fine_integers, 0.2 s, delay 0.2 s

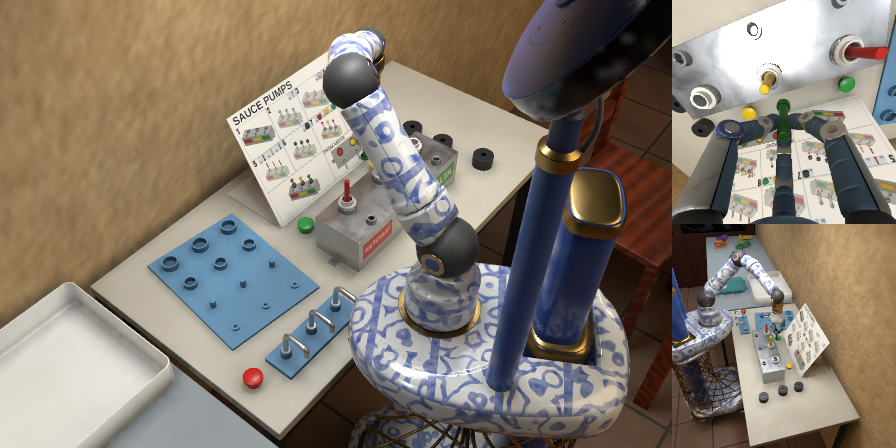R 269 -428 1012, 1 0 -100, 97 22 1, 6, tips 0 -12 145, 10 6 146, -7 4 146. Base. Camera 90 937 2153, 13 -68 -72, -99 -17 -1
26892,-42843,101210,19562,24554,127,568,0,-1236,14524,1019,569,14564,-725,443,14572,0,0,0

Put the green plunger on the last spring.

19263,-50101,102348,19898,24280,-3,1128,0,609,13404,-1311,-819,12806,1585,-1032,12771,9,3,2
